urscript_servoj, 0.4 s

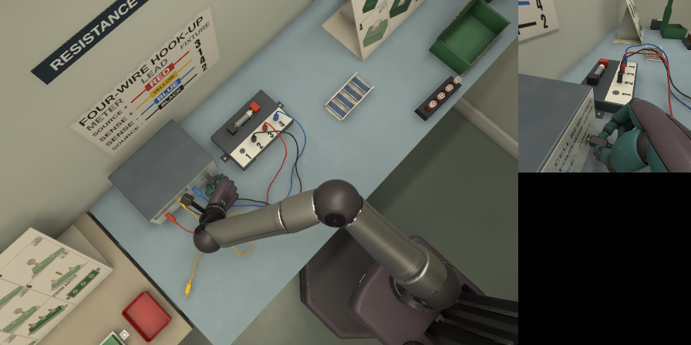R joints -10 62 39 75 92 -82 -2, 659 182 46, 59 -2 -81, -3 -100 0, 0, tips 15 37 123, 16 59 125, 7 45 63, -10 43 56, -22 41 51. Torso joints 676. Base. Camera 407 242 1160, 15 -16 -98, -72 -69 0
servoj([-0.1792, 1.0837, 0.6720, 1.3079, 1.6084, -1.4333, -0.0399])
rq_move(254)
set_thumb([0.015, 0.037, 0.123])
set_index([0.016, 0.059, 0.125])
set_middle([0.007, 0.045, 0.063])
set_ring([-0.010, 0.043, 0.056])
set_little([-0.022, 0.041, 0.051])
set_torso([0.676])
set_base([0.000, 0.000, 0.0000])

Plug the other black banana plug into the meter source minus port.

servoj([-0.1877, 1.1085, 0.6655, 1.2543, 1.5983, -1.4250, -0.0666])
rq_move(255)
set_thumb([0.019, 0.065, 0.110])
set_index([0.022, 0.028, 0.110])
set_middle([0.007, 0.045, 0.062])
set_ring([-0.011, 0.042, 0.056])
set_little([-0.021, 0.041, 0.052])
set_base([0.000, 0.000, -0.0001])
